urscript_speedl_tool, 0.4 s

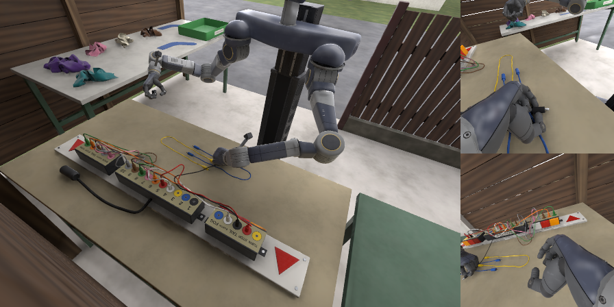R -320 561 954, 60 57 -56, -69 0 -73, 11, tips 18 28 106, 18 65 108, 7 43 75, -10 41 66, -22 39 59. L 29 706 680, 25 89 37, 83 0 -56, 4, tips 18 -32 106, 19 -59 108, 6 -43 74, -10 -40 66, -21 -39 59. Base. Camera 1482, 4 70 72, 100 -6 0

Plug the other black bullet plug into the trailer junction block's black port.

speedl(in_tool([0.000, 0.000, 0.000, 0.00, 0.00, 0.00]), a=5) # right
rq_move(225) # right
set_thumb([0.000, 0.000, 0.000]) # right
set_index([0.000, 0.000, 0.000]) # right
set_middle([0.000, 0.000, 0.000]) # right
set_ring([0.000, 0.000, 0.000]) # right
set_little([0.000, 0.000, 0.000]) # right
speedl(in_tool([0.000, 0.000, 0.000, 0.00, 0.00, 0.00]), a=5) # left
rq_move(255) # left
set_thumb([0.002, -0.025, -0.015]) # left
set_index([0.005, 0.028, -0.015]) # left
set_middle([0.000, 0.000, -0.008]) # left
set_ring([0.000, -0.001, -0.007]) # left
set_little([0.000, -0.001, -0.005]) # left
set_base([0.000, 0.000, 0.000])
